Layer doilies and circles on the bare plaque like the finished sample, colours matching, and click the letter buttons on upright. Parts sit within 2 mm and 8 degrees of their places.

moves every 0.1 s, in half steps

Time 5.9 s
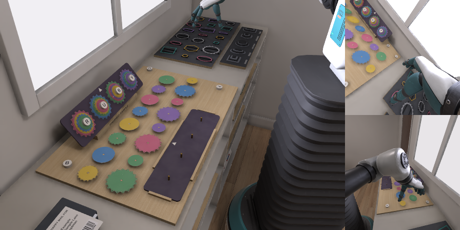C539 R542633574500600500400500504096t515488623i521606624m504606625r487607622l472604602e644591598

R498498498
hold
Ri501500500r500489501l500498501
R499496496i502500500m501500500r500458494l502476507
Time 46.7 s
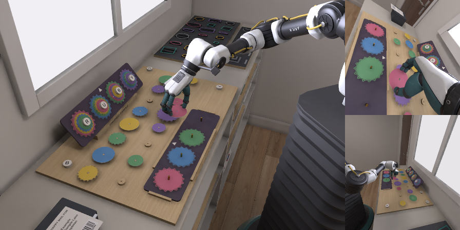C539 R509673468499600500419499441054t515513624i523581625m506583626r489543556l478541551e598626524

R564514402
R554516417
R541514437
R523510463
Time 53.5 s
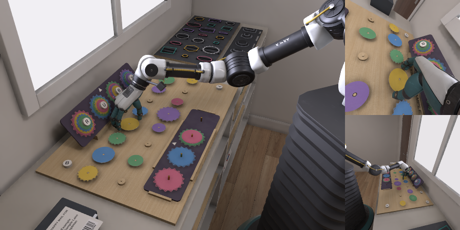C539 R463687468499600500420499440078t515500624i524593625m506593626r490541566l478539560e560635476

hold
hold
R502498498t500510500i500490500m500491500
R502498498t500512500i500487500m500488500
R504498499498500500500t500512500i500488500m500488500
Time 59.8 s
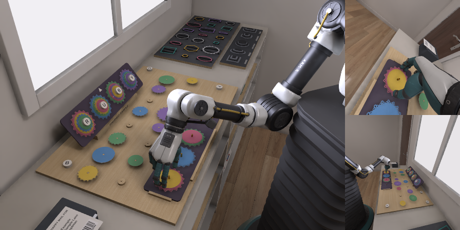C539 R499683402499600499453499412070t515504624i524589626m506590625r490540566l478539560e583654441

R488448541500506500500
R477452577500510500500
R469464605500514500500
R464480622500518500500
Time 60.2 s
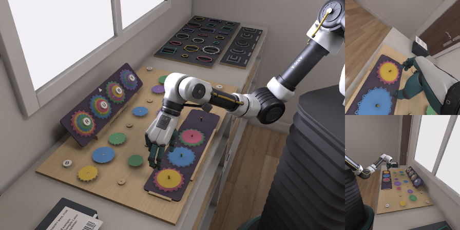C539 R495675414499600499448499415070t515504624i524589626m506590625r490540566l478539560e579653451

R462486626500518500500
R462490624500518500500
R462494624500518500500
R464500624500518500500
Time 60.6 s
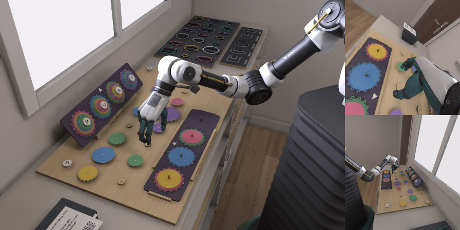C539 R488674436499600499439499421070t515504624i524589626m506590625r490540566l478539560e575649473

R462502626500520500500
R462504626500518500500
R462508624502518500500
R462512626502518500500
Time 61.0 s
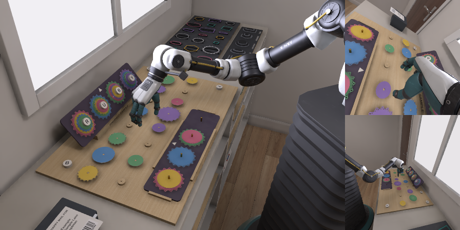C539 R479675463500600499428499430070t515504624i524589626m506590625r490540566l478539560e573641490

R462516624500520500500
R466516612500518500500
R473516589502514502500
R484520556502508502500
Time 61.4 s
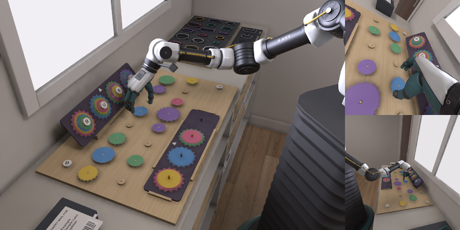C539 R472679485500600499421499439070t515504624i524589626m506590625r490540566l478539560e570634496

R494528525
R501530506
R504528499
R504518499
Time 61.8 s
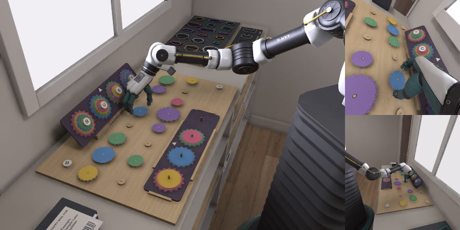C539 R471685489499600499420499440070t515504624i524589626m506590625r490540566l478539560e569634495

R504510499
R502504498
hold
hold
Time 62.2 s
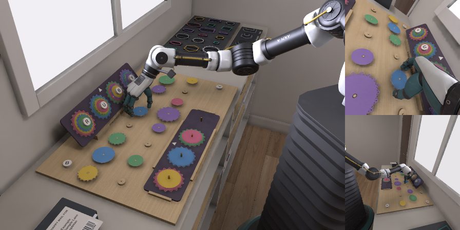C539 R471687489499600499420499440070t515504624i524589626m506590625r490540566l478539560e569635494

hold
Rt500506500i500495500m500494500
Rt500512500i500489500m500488500
Rt500512500i500489500m500488500
Rt500506500i500494500m500493500
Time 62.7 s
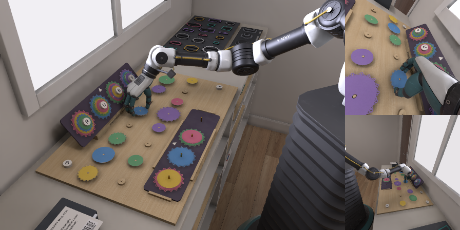C539 R471687489499600499420499440055t515511624i524582626m506582625r490540566l478539560e569635494

R504496499t500501500i499502500m500501500l500500499
Rt500503500i499500500m500500499r500500497l501500497
Rt500505500m500499499
Rt501509499i500494499m500493499r500500497l501501497
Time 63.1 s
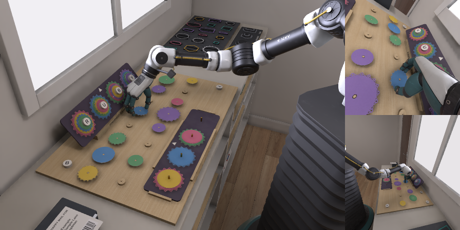C539 R471687489499600499420499440050t515516625i523581626m506581625r490540563l479539557e569635494

Ri500493499r500500497l501501497
R502494498m500493499
R504492499t500509499r500500497l500500498
R504488499t500507499i500495500m500495500r500501497l500500498
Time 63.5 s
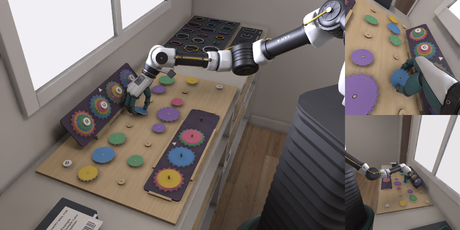C539 R471687489499600499420499440036t516523624i523575625m506574624r490540560l479540554e569635494

R504484499i500495500m500495500l500500498
R502480500t499495501i500500501m500501501r500500505l500499504
Rr500499505
hold
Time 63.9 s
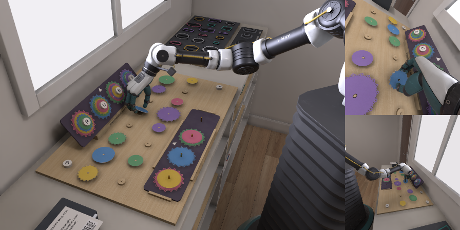C539 R472684489499600499420499440035t515522624i523573626m506573625r490540563l479539556e569634495

Rr500500502l500500502
R502490498t500492500i500507500m500507500r500500502l500500502
R502472498t500484500i500515500m500515500
R504456499r500500502
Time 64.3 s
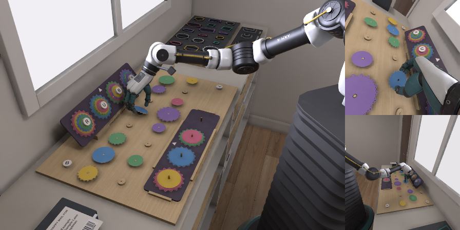C539 R471684489499600499420499440046t515517625i523577626m506578625r490540565l478539559e569634495

R504450499
R504460499
R502474500
hold
